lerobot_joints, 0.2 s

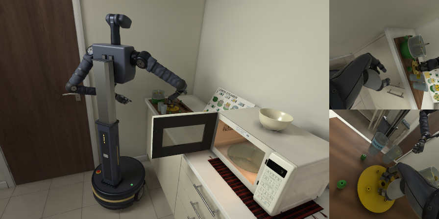R joints 24 58 -42 80 95 -92 -123, 371 -385 35, 0 0 -100, -65 76 0, 20, tips 15 29 124, 24 64 125, 6 64 125, -9 40 63, -21 39 57. L joints -40 18 -19 118 61 -30 39, 240 8 61, -1 -98 -18, -84 -9 53, 10, tips 15 -30 124, 15 -64 125, 6 -44 74, -10 -40 66, -22 -39 59. Torso joints 905. Base. Camera -1109 -837 701, 86 30 -41, 36 -93 6
{"right_j1.pos": 24.2, "right_j2.pos": 58.0, "right_j3.pos": -42.2, "right_j4.pos": 79.8, "right_j5.pos": 94.6, "right_j6.pos": -91.9, "right_j7.pos": -122.9, "right_grip.pos": 21, "right_thumb_x.pos": 14.9, "right_thumb_y.pos": 29.1, "right_thumb_z.pos": 124.3, "right_index_x.pos": 23.7, "right_index_y.pos": 64.1, "right_index_z.pos": 125.3, "right_middle_x.pos": 6.5, "right_middle_y.pos": 63.8, "right_middle_z.pos": 125.4, "right_ring_x.pos": -9.5, "right_ring_y.pos": 39.9, "right_ring_z.pos": 63.4, "right_little_x.pos": -21.1, "right_little_y.pos": 38.9, "right_little_z.pos": 57.0, "left_j1.pos": -39.8, "left_j2.pos": 18.2, "left_j3.pos": -19.3, "left_j4.pos": 118.0, "left_j5.pos": 61.2, "left_j6.pos": -30.4, "left_j7.pos": 39.2, "left_grip.pos": 10, "left_thumb_x.pos": 15.0, "left_thumb_y.pos": -29.5, "left_thumb_z.pos": 124.3, "left_index_x.pos": 15.3, "left_index_y.pos": -64.2, "left_index_z.pos": 125.4, "left_middle_x.pos": 5.8, "left_middle_y.pos": -43.9, "left_middle_z.pos": 74.0, "left_ring_x.pos": -9.9, "left_ring_y.pos": -40.0, "left_ring_z.pos": 66.0, "left_little_x.pos": -21.7, "left_little_y.pos": -39.2, "left_little_z.pos": 59.3, "t1.pos": 905.2, "forward.pos": 0.0, "left.pos": 0.0, "turn_left.pos": 0.0}

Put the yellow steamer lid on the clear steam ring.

{"right_j1.pos": 24.3, "right_j2.pos": 58.6, "right_j3.pos": -41.9, "right_j4.pos": 80.8, "right_j5.pos": 95.0, "right_j6.pos": -92.4, "right_j7.pos": -122.1, "right_grip.pos": 5, "right_thumb_x.pos": 16.9, "right_thumb_y.pos": 49.1, "right_thumb_z.pos": 118.3, "right_index_x.pos": 22.8, "right_index_y.pos": 55.1, "right_index_z.pos": 122.4, "right_middle_x.pos": 5.5, "right_middle_y.pos": 53.8, "right_middle_z.pos": 121.4, "right_ring_x.pos": -9.5, "right_ring_y.pos": 39.9, "right_ring_z.pos": 60.4, "right_little_x.pos": -20.1, "right_little_y.pos": 39.9, "right_little_z.pos": 54.0, "left_j1.pos": -39.8, "left_j2.pos": 18.2, "left_j3.pos": -19.3, "left_j4.pos": 118.0, "left_j5.pos": 61.3, "left_j6.pos": -30.4, "left_j7.pos": 39.2, "left_grip.pos": 10, "left_thumb_x.pos": 14.8, "left_thumb_y.pos": -28.8, "left_thumb_z.pos": 125.0, "left_index_x.pos": 15.1, "left_index_y.pos": -64.2, "left_index_z.pos": 124.6, "left_middle_x.pos": 5.7, "left_middle_y.pos": -43.8, "left_middle_z.pos": 74.0, "left_ring_x.pos": -10.0, "left_ring_y.pos": -40.0, "left_ring_z.pos": 65.3, "left_little_x.pos": -21.3, "left_little_y.pos": -38.4, "left_little_z.pos": 59.3, "t1.pos": 905.2, "forward.pos": 0.1, "left.pos": 0.0, "turn_left.pos": 0.0}
